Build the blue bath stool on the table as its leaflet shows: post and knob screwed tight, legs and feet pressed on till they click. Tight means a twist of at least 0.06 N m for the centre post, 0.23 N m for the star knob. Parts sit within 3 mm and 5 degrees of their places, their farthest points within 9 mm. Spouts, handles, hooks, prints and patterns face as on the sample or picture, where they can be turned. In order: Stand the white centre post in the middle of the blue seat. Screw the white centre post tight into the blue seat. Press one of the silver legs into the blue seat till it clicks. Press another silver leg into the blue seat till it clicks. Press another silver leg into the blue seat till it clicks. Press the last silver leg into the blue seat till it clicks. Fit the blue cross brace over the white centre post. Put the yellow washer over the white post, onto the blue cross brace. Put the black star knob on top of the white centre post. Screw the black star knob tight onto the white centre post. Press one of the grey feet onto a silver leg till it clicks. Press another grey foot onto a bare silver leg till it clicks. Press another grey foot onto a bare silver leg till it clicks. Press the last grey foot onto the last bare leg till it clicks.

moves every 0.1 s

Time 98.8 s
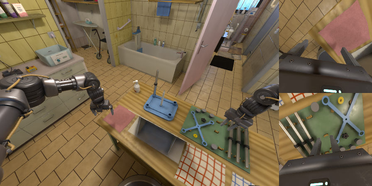C545 R633653322487599497426492567030e650553271 L435657351500600500600500505110e394563314

R534518464502489489500
R527522472501493493500
R518524481501496496500
R510520490500498498500
hold
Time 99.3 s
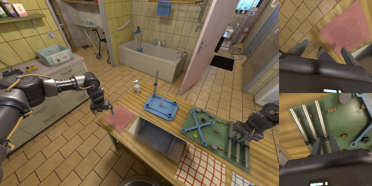C545 R645663309499600498418500558030e653556263 L435657351500600500600500505110e394563314

hold
hold
hold
hold
R499509500
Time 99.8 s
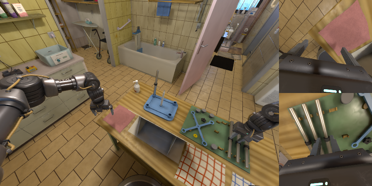C545 R645664309499600498418500558030e653556263 L435657351500600500600500505110e394563314

R499517500
R499522500
R499520500
R499518500501500500500
R500516499
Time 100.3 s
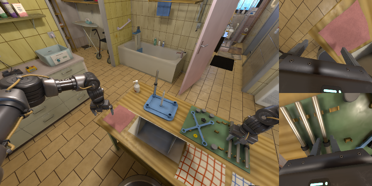C545 R645673309499600498418500558030e651559267 L435657351500600500600500505110e394563314

R500515499e498510503
R500513499e498510503
R500508500e499507500
Re499501502
R500500500
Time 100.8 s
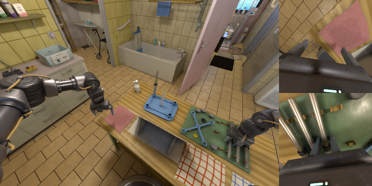C545 R645678309499600499418500558030e650563268 L435657351500600500600500505110e394563314

R499500500500500500470
hold
hold
hold
hold
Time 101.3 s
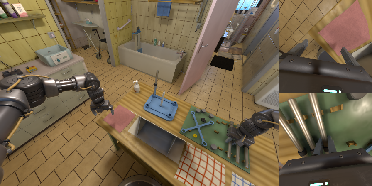C545 R645678309499600499418500558016e650563269 L435657351500600500600500505110e394564314

hold
R500497500
R500487500
R500475500
R499461501500502501500
R496451501500503503500
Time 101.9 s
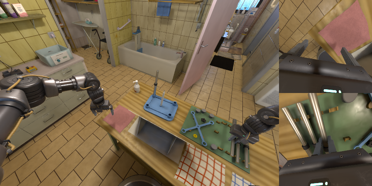C545 R644668309498600499419499559016e652559265 L435657351500600500600500505110e394564314

R490444501499506508500
R483442500499509512500
R474443500498512515500
R466447499498513517500
R458454498498513518500
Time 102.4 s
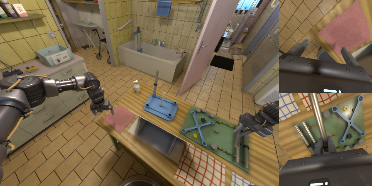C545 R635644310480598499430486570016e655553254 L435657351500600500600500505110e394564314

R450460498499513518500
R445468497499513518500
R440473496499513518500
R439480496499513518500
R437485496499513518500
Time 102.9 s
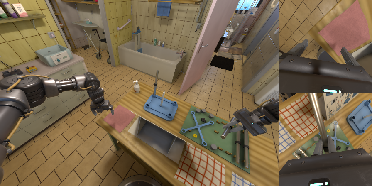C545 R607628308451587506456470584016e657553247 L435657351500600500600500505110e394564314

R436489497498513519500
R435491499499513519500
R435492502499514519500
R436492505499514518500
R437492511499514518500
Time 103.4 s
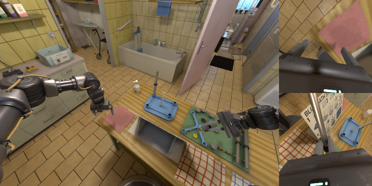C545 R579624308432572515482464591016e657554246 L435657351500600500600500505110e394564314

R438492516499514518500
R440492522499514519500e493505536 Le499500500
R442491527499514519500
R447491534499514518500
R450492538499513518500
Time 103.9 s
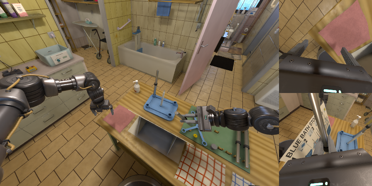C545 R549619321419548532517466592016e653556263 L435657351500600500600500505110e394563314

R455493543499514518500
R459493547499514518500
R463493550499514518500
R466494552499514518500
R469494555499514518500e467529539
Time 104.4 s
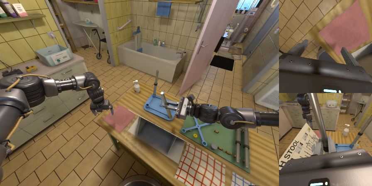C545 R531616345417525550545477586016e641568285 L435657351500600500600500505110e394563314

R471495556499514518500e465528537
R472495556499514518500
R473497555498514518500
R474499554498513516500
R475502551499511514500e456529525
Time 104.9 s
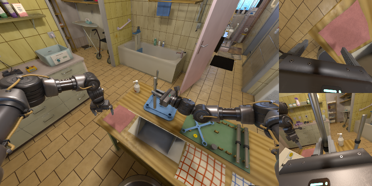C545 R519615368424506565565493576016e623582300 L435657351500600500600500505110e394563314

R477507545500509510500e458524522
R481511537500506507500
R487517525
R493520513
R498516504
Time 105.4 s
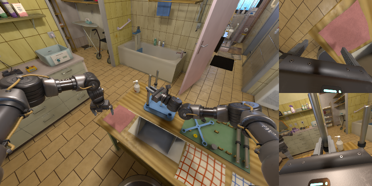C545 R511622384430499571571500570016e608592307 L435657351500600500600500505110e394563314

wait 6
R500500499
hold
hold
hold
R501504502499501500500
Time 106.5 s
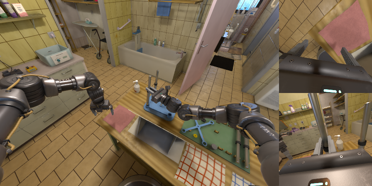C545 R511623384430499571571500570016e607593307 L435657351500600500600500505110e394563314

R501508503
R500513502
R500515501
R500519500
R500520500
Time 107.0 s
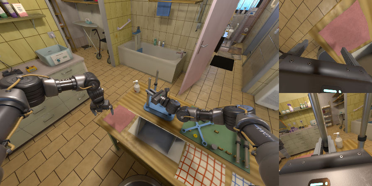C545 R512629385430499572572501570016e605597306 L435657351500600500600500505110e394563314

R500518500e491509499
R500516500
R500514500
R501517500
R501519501
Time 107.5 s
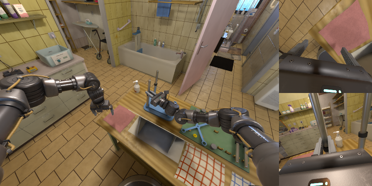C545 R512633387431497572572500569016e602600307 L435657352500600500600500505110e394564315

R501520501
R501520500
hold
hold
hold
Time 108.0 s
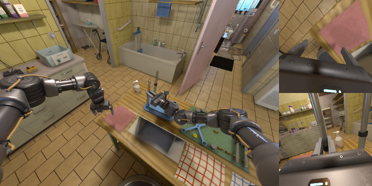C545 R512633387431495572572500569016e601602307 L435657352500600500600500505110e394564315

hold
R501512500
R501506499
R500500499
R500495498
R500494498
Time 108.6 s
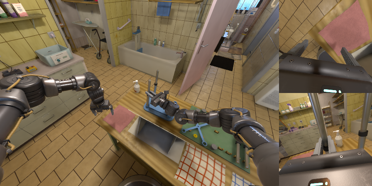C545 R512633385431498572572500569016e603600305 L435657351500600500600500505110e394563314

hold
R500496500
hold
hold
hold
R500501499
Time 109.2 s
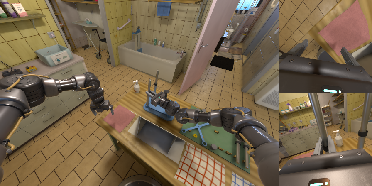C545 R512632385431500572572502569016e603599305 L435657351500600500600500505110e394563314

R500504500501499499520
R500504500
hold
R500502499500500500500
R502501498
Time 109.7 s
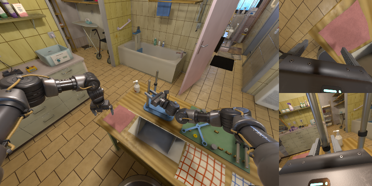C545 R512633385430499571571500570036e603599306 L435657351500600500600500505110e394563314

R509500489
R520500480e522494490
R532503469500498497500e534489485
R541504465501495494500e543481481
R543505465501491490500
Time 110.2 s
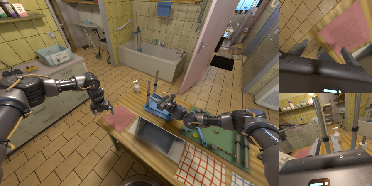C545 R522634375429502570570498572036e615595300 L435657351500600500600500505110e394563314

R542505468501488486500
R540507471501487483500
R539508473501486483500
R540508474501486483500
R541508475501486483500e526466484
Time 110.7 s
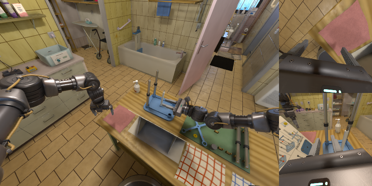C545 R542637361419520555551481584036e633580291 L435657351500600500600500505110e394563314

R542508475501486482500e523465485
R541508475501486482500
R542508476501486483500
R543509476501486483500e517478480
R544509476501486483500e515482480
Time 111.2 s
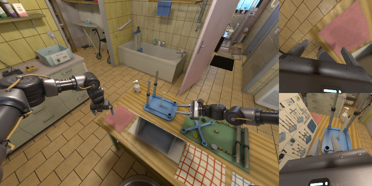C545 R562641349417543537524468592036e643566283 L435657351500600500600500505110e394563314

R544508476501486482500e514482480
R544508476501486482500e511482484
R544508477501486482500e509484486
R544508477501486483500e508489486
R544508477501487483500
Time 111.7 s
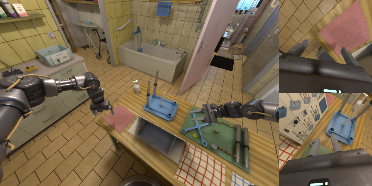C545 R583645338426564520493463593036e648559274 L435657351500600500600500505110e394563314

R545508477501487482500
R545508477501486482500
R546508477501486482500
R546508477501486482494e504495491
R547507478501486482500e504497491
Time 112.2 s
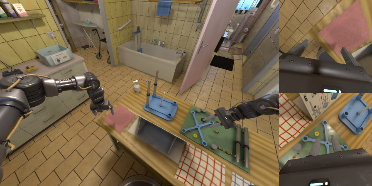C545 R604649327444582508464467587036e651554269 L435657351500600500600500505110e394563314

R547507477500486482500e503499491
R546507478500487482500e503499491
R547507478501487482500
R547507479501486482500
R547507478501486482500
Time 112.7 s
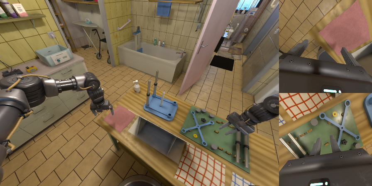C545 R624652317466594501440478577030e653554263 L435657351500600500600500505110e394563314

R547508478501487482500
R547510478501487483500
R546513479501488485500
R543517480500490487500
R533521484500494491500
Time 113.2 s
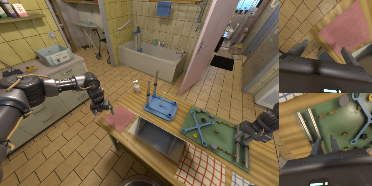C545 R649658306494600498420497560030e655555256 L435657351500600500600500505110e394563314

R520522491
R509515496
hold
hold
R499500500
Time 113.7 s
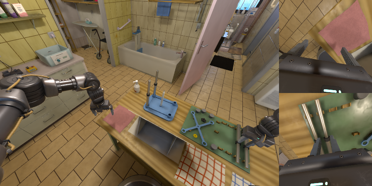C545 R654664303498600498419500558030e654556257 L435657351500600500600500505110e394563314

hold
R499505500
R499513500500499499500
R499519500
R499520500e497511507
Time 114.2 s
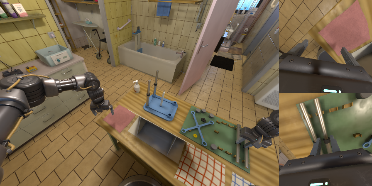C545 R654667303499600498418500558030e654557259 L435657351500600500600500505110e394563314

R500519500e497509505
R500517499
R500515500501500500500
R499515499
R499511499
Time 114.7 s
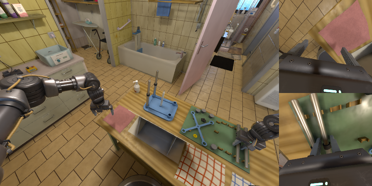C545 R653677303499600498418500558030e653562262 L435657351500600500600500505110e394563314

R500506500
hold
hold
R500499500500500500470
hold
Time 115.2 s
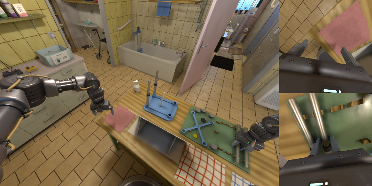C545 R653678303499600498418500558023e652562263 L435657351500600500600500505110e394563314

hold
hold
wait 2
R499494500
R499483500
R499469500500501501500
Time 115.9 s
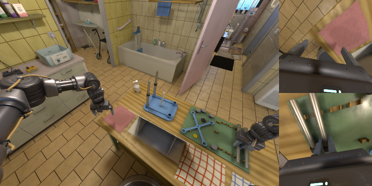C545 R653676303499600498418500558016e653561262 L435657351500600500600500505110e394563314

R497458500500502503500
R492452502500505506500
R486451503500509511500
R480453505500512514500
R476457506500513516500
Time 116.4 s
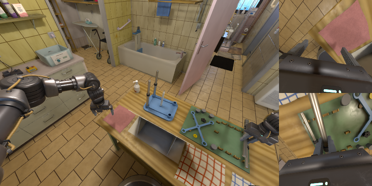C545 R649654304486599500426490566016e656555251 L435657351500600500600500505110e394563314

R473461508500513516500
R470463509500513517500
R468466510501513517500
R466468510501513516500
R464469511501514516500
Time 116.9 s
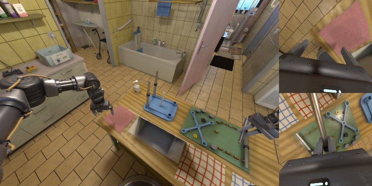C545 R634637308461592506448472581016e657554246 L435657351500600500600500505110e394563314

R463471511500513516500
R461472512500513517500
R461474512501513517500
R460475514501513517500e501503489
R460476515501513517500e501505490
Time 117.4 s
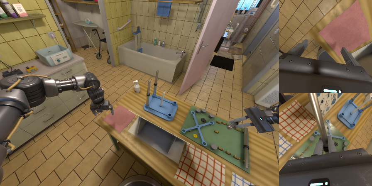C545 R616624314440578517476462589016e657553241 L435657351500600500600500505110e394563314

R461477518501513516500
R462478520501514516500
R463480523501514516500
R464481525501514516500
R466483529501514517500
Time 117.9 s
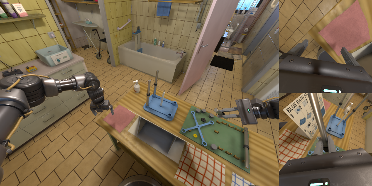C545 R599614323428562531503459591016e657554239 L435657351500600500600500505110e394563314

R468485532501513517500
R470489536501514516500
R473491538501514516500
R476494540501514516500
R480497542501514516500
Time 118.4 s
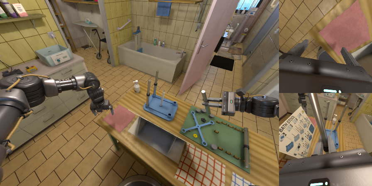C545 R584608339422542547534464587016e656555250 L435657351500600500600500505110e394563314

R483500544501514516500e491504541
R486502546501514516500
R489503546501514516500
R491506545501514516500
R492508545501515516500
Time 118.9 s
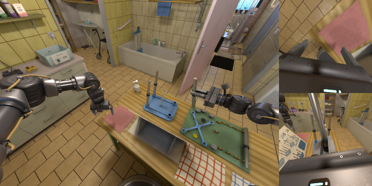C545 R577608362427519566562478575016e650559269 L435657351500600500600500505110e394563314

R492509545501515516500
R492510545500514516500e475529539
R492512546501514515500e472530538
R493515544501512513500e471531534
R493519539500509509500e471529530
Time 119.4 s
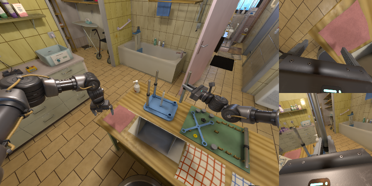C545 R573613381439503579579494561016e639572287 L435657351500600500600500505110e394563314

R495522528500506506500
R497524517
R500522507
hold
hold
